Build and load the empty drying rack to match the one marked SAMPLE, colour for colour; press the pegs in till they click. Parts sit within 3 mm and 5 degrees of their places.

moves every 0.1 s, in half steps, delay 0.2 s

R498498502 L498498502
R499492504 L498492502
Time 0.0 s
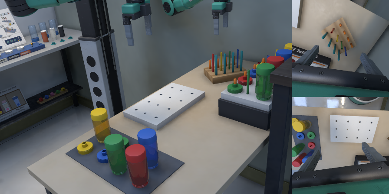C527 R484577517500600499552501586110e391530515 L571601593500600500552500586110e526580668

R499478504e504486499 L498478502e502480498
R500462502e504468499 L501462504e502462498
R499452504e504460499 L499454504e502454498
R499450504e504462499 L499452504e503456495
R499456504e504464499 L498456502e503458495
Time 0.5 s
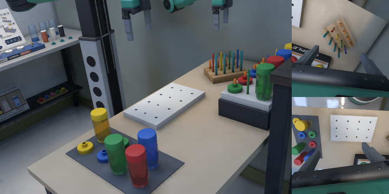C527 R484570517500600500552501586110e391523515 L571593593500600500552500586110e527573667

R498470502e502468502 L498468502e500460500
R498486502e502482502 Le498474500
hold
hold
L500496502
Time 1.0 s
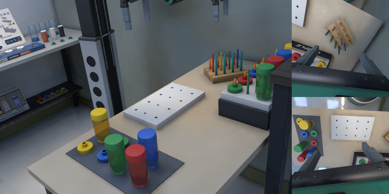C527 R484563517500600500552501586110e391516515 L571587593500600500552500586110e526566668

hold
hold
B501495499
B501486496
B502476494
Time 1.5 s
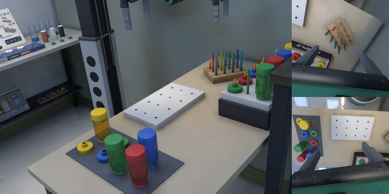C527 R483563517500600499552501586110e391516514 L571587593500600500552500586110e526566667

B503467492
B504459490
B505453488
B505447486
B505444485
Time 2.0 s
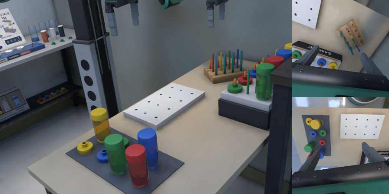C527 R469563498500600499555501584110e377516499 L559587570500600500555500584110e517566646

B505441485
B505441485
B505442485
B505445486
B505450487
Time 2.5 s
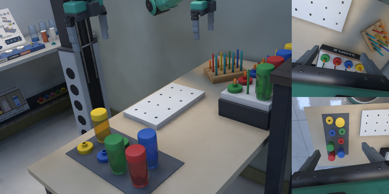C527 R445563467500600500559500580110e352516474 L539587535500600500560500580110e501566613

B504456488
B504464490
B503472493
B502481495
B501491498
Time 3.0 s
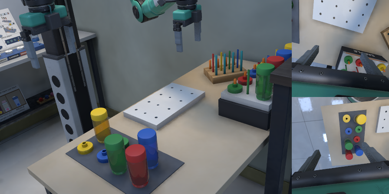C527 R426563447500600500563500578110e335516457 L523587510500600500563500578110e489566590

hold
hold
hold
hold
hold
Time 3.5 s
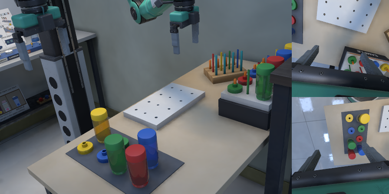C527 R425563446499600499563501578110e333516456 L523587509500600500563500578110e488566588

hold
hold
hold
hold
hold
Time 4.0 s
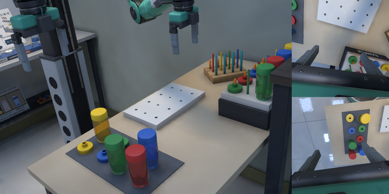C527 R425563445500600500563501578110e333516456 L522587508500600500563500578110e488566588

hold
R503504506
R510510510e509506496
R516514517502502498500e513504495
R521520522e517508495
